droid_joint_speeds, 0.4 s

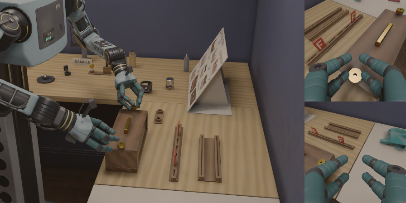R joints 44 100 -77 122 141 -9 22, 451 -320 208, 67 47 -57, 57 -82 0, 23, tips 19 -20 131, 19 20 131, -19 20 132, -19 -19 131. L joints -11 43 -30 131 26 -46 93, 396 82 129, 55 -53 -64, -70 -71 -2, 11, tips 18 14 131, 19 -14 131, -19 -18 132, -19 18 132. Torso joints 789. Base. Camera 880 -1381 895, -24 86 -44, 96 28 1

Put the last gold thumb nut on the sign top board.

[0.00, 0.00, 0.00, 0.00, 0.00, 0.00, 0.00, 0.79, 0.000, 0.000, 0.000, 0.000, 0.000, 0.000, 0.000, 0.000, 0.000, 0.000, 0.000, 0.000, 0.00, -0.01, -0.01, -0.01, -0.01, 0.01, 0.00, 0.80, 0.000, 0.022, 0.000, 0.000, -0.021, 0.001, 0.000, -0.013, 0.000, 0.000, 0.009, -0.003, 0.000, 0.000, 0.000, 0.000]
